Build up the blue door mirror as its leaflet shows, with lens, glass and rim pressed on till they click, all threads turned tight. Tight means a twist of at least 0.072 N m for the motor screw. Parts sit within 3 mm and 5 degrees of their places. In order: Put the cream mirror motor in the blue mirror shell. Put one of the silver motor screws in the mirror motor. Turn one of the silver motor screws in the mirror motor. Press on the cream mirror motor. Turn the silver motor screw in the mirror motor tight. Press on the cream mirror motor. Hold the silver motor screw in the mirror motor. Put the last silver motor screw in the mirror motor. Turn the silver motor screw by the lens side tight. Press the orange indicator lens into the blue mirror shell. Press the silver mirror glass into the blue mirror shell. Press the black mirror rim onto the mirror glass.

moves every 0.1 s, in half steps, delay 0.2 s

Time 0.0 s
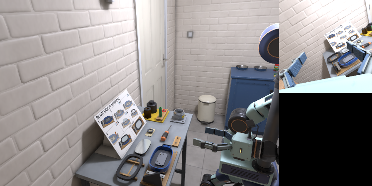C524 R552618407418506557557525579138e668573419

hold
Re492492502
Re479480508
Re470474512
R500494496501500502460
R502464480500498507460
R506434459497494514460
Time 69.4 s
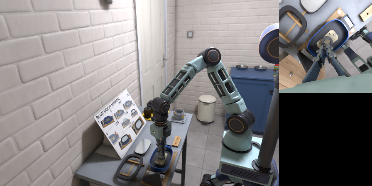C524 R517676450501600501579499562007e582563489

hold
hold
hold
hold
R500502500
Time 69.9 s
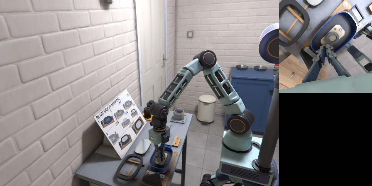C524 R515679445500600500580500560007e578565488

R500506500
R502510499500504500500
R499510498500514500500
R497510499500524500500
R497508499500532500500
R499506498500534500500
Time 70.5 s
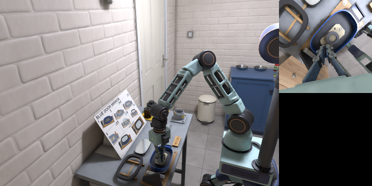C524 R515681445500600500582500557007e577565487

R499504498500528500500
R497502499500522500500
R497502499500520500500
R500502500500522500500
R498502501500528500500
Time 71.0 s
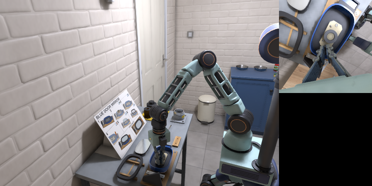C524 R515683445500600500595500532007e577564484

R497504499501532502500
R497504499501528502500
R499502498500518500500
R498502501499508498500
hold
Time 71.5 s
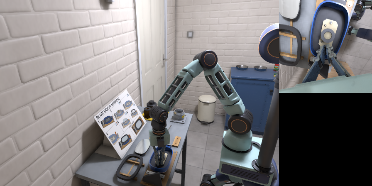C524 R514684445499600501600501507007e577563481

R500500500
hold
R497498499500514500500
R494498501500556500500
R492498502500592500500
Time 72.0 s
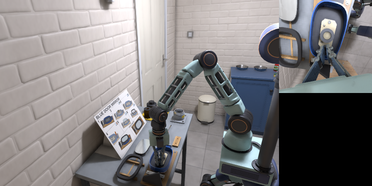C524 R514684445500600500600500504007e576563481

R490498503501608502500
R492498502503582501510
R498498501501498502506
R503500498500422500500e498508527
R510502497500394500500e492516545
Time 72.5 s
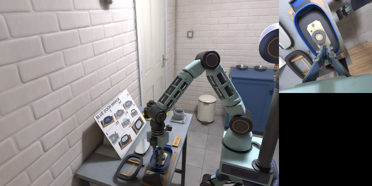C524 R513684445500600500577500436009e577562474

R510502497500390500500e491520555
R512500500500390500500e493520554
R505500501500420500494
R500500500500502500500
R493500497500580500500
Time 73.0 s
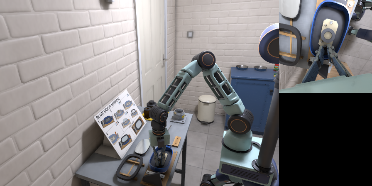C524 R515684445500600500598500521013e575565486

R490500499500612500500
R489500502500616500497
R490500503500614500500
R492500502501586502505
R497500499501502502500
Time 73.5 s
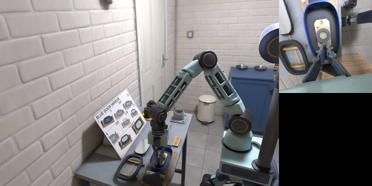C524 R513684445500600500593500462007e576563479

R502500496500424500500e496510528
R508502498500394500500
R511500498500392500500
R512500500500392500500
R508500502500392500500
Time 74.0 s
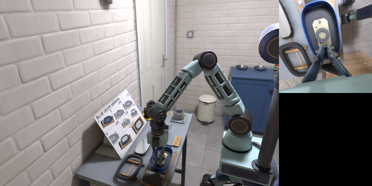C524 R513684445500600500593500464013e576564481

R508500505500392500500
R505500504500418500494e494520541
R500502500500500500500
R495502499500574500500
R492500495500604500500
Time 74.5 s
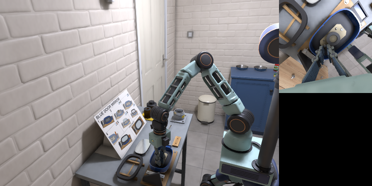C524 R516684445500600500577500563013e575568491

R492500498500606500500
R491500501500608500497
R489500502500606500500
R490500503500608500500
R493500504501580502505
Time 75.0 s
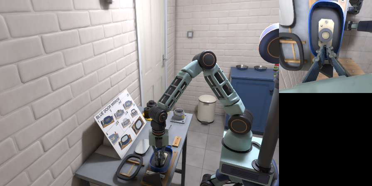C524 R514684445500600500598500482007e576564481

R498500501501500502500
R502500496500426500500e495508526
R507500496500396500500
R508500498500390500500
R510502501500390500500
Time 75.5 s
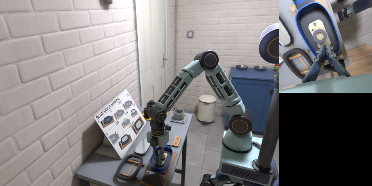C524 R513684445500600500589500455007e576563479

R508500502498392501500
R509500504498392501500e496522547
R507500503500420500494e495520538
R500500500500502500500
R493500497500574500500
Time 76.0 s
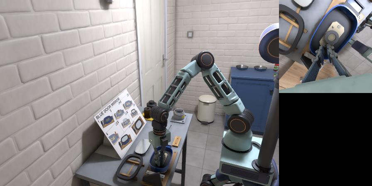C524 R515684445500600500585500553012e575567489

R491500496502604499500
R492500498500608500500
R491500501500608500500
R490500503500608500500
R490500503502606499500
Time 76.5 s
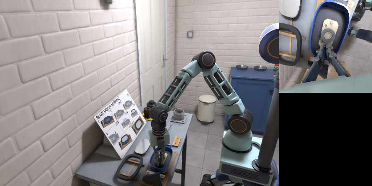C524 R514684445500600500600500502008e576564483

R493500504503578501505
R498498501501498502500e500500504
R503500498499426503500e499508529
R510502497500396500500
R510500497500390500500
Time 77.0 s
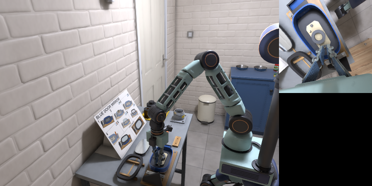C524 R513684445500600500580500440013e576562477

R509500499500392500500
R508500502500394500500
R508500502500394500500
R507500503500420500494
R500500500500502500500e499502505
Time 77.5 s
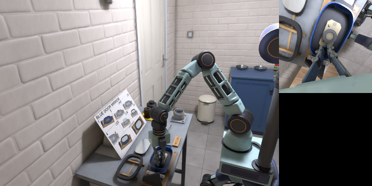C524 R515684445500600500597500526013e575566487

R495500499500576500500
R492500498500604500500
R490500499500608500500
R491500501500608500497
R490500503500608500500
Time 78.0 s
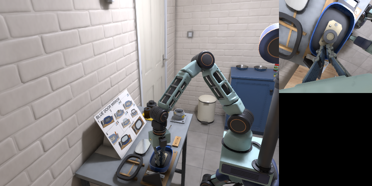C524 R515684445500600500597500522008e576565485

R490500503500606500500
R493500504503578501505
R498500501503498501500
R505500497500426500500e498508527
R510502497500398500500
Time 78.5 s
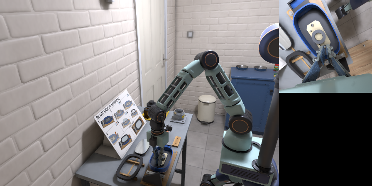C524 R513684445500600500575500434009e576562476

R508500498500394500500
R509500499500394500500
R508500502498394501500
R509500504498392501500
R507500503500418500494e495518538
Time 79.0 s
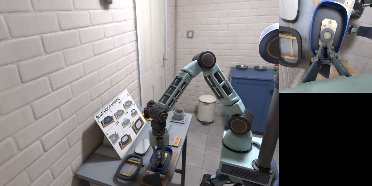C524 R514684445500600501600500505013e576565484

R500500500500502500500
R495500499500576500500
R491500496502604499500
R490500499502606499500
R491500501500606500500
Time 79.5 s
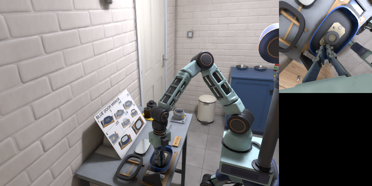C524 R515684445499600500591501541008e576566488

R490500503500608500500
R490500503500608500500
R491500505501594502500
R495500503501552502500
hold
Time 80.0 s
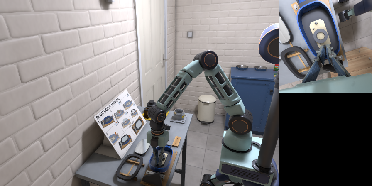C524 R513684445501600500582499443008e576563477

hold
R502500499501452502505e497506518
R505500497501406502500
R508500498500392500500
R509500495500392500500
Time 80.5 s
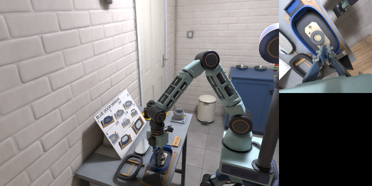C524 R513684445500600500570500429008e576562476

R511500498500392500500
R510500501500392500500
R508500502500392500500e494522548
R507500503500408500494
R501500502499484498500
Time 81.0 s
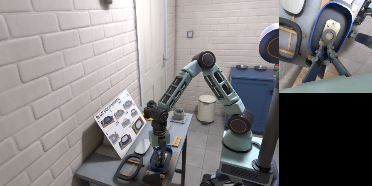C524 R515684445500600500595500533013e576565486

R496500498499566498500
R492500495500604500500
R492500498501608502500
R490500499502608499497
R489500502500608500500
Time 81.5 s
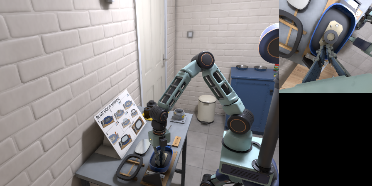C524 R515684445500600500597500526008e576566486

R490500503501610502500
R491500505501594502505
R497500502500516500500
R503500498500434500500e497508525
R510500497501398502500
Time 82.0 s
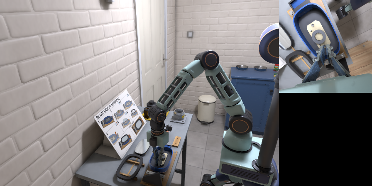C524 R513684445500600500575500433008e577562476

R510500497501390502500
R509500499500390500500
R508502502499392498500
R508500502500392500500
R507500503500408500494e495520543
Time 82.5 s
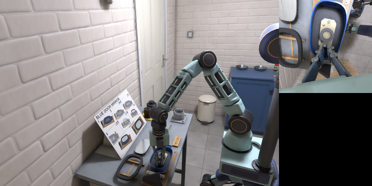C524 R514684445500600501599500512012e576565484

R501500502500484500500
R496502498500564500500
R492500495500602500500
R492500498500610500500
R490500499500610500500
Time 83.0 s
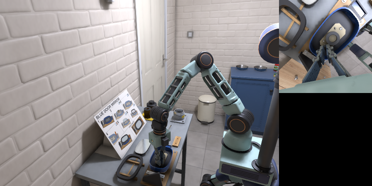C524 R515684445500600500589500546008e575567488

R491500501500608500500
R490500503500608500500
R490500503502592499505
R497500499501516502500e499500498
R503500498501436502500
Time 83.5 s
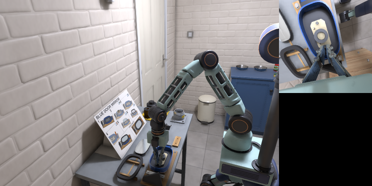C524 R513684445500600500585500447007e577562477

R509500499500400500500
R510500497500392500500
R509500499500392500500
R510500501500390500500
R508500502500392500500
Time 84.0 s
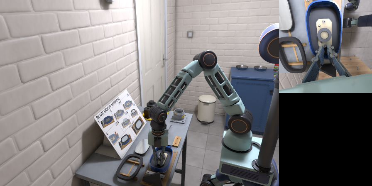C524 R514684445500600500600500491013e576564482

R507500503500408500494e494522544
R501500502500484500500
R495502499500566500500
R492500498500602500500
R490500499500610500500
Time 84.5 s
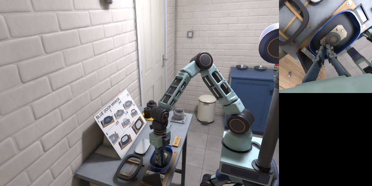C524 R516684445500600500576500565008e575568490

R491500501500610500497
R490500503500610500500
R491500505500610500500
R491500505503592501505
R498500501503516501500
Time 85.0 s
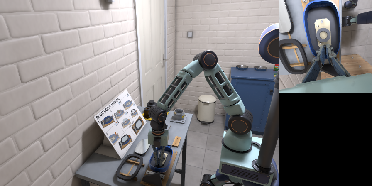C524 R513684445500600500594500465008e576563479

R503500498500434500500e496508524
R508500498500398500500
R508502498500392500500
R511500498500392500500
R510500501500390500500
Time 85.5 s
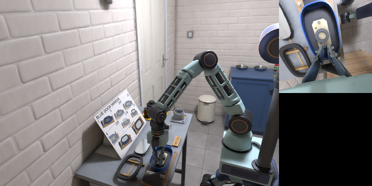C524 R513684445500600500596500471013e576563480

R508500502498392501500e496520547
R507500503500406500494
R501500502500484500500
R495500499500566500500
R493500497500602500500
